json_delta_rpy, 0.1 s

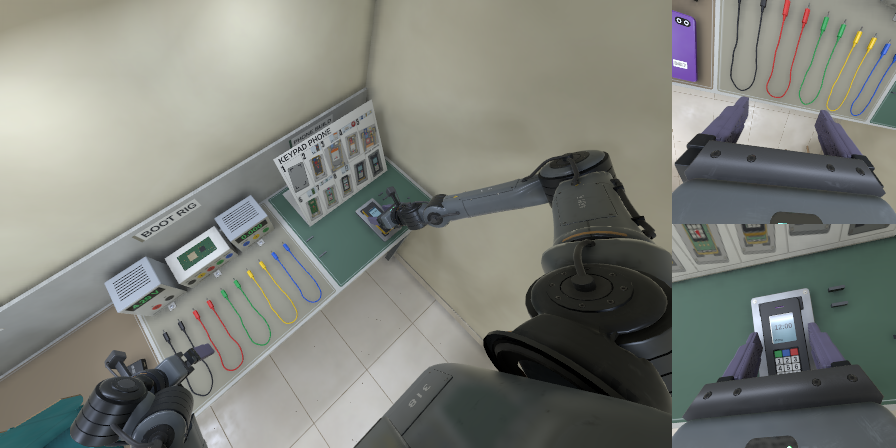R 424 -432 42, 57 1 -82, 2 -100 0, 65. L 370 269 227, 12 -10 -99, 9 -99 11, 94. Base. Head -40 66. Camera 206 -38 891, 31 -26 -91, -64 -77 0

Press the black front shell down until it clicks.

{"right": {"grip": 0.58}}
